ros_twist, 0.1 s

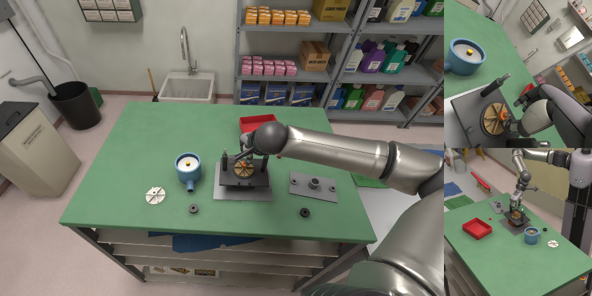R 477 -250 123, 1 0 -100, 99 -16 1, 17, tips 13 19 105, 13 60 106, 5 37 62, -8 34 55. Base. Head -22 48. Camera 123 -32 619, 62 -25 -74, -38 -93 0

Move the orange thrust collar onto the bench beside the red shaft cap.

twist: {linear: {x: -0.003, y: -0.003, z: -0.050}, angular: {x: 0.00, y: 0.00, z: 0.00}}
gripper: {position: 0.017}
thumb: {thumb_x: 0.000, thumb_y: 0.000, thumb_z: 0.000}
index: {index_x: 0.000, index_y: 0.000, index_z: 0.000}
middle: {middle_x: 0.000, middle_y: 0.000, middle_z: 0.000}
ring: {ring_x: 0.000, ring_y: 0.000, ring_z: 0.000}
cmd_vel: {linear: {x: 0.000, y: 0.000}, angular: {z: 0.00}}
head: {pan: 0.00, tilt: 0.00}
